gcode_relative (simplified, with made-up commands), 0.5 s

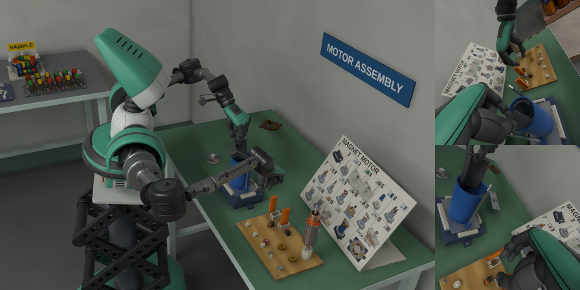R 480 -256 172, 0 0 -100, 64 77 0, 25, tips 15 27 124, 23 67 126, 6 67 126, -10 40 66, -21 39 59. L 422 -36 235, 7 0 -100, -59 81 -4, 0, tips 16 -38 124, 16 -57 125, 7 -45 63, -10 -43 56, -22 -42 51. Base. Camera 75 -1472 1161, 16 83 -54, 99 -17 3

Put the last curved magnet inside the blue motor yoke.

T2 G91 G1 X0.0 Y-0.4 Z-35.6 A0.0 B0.0 C0.0 S0.4
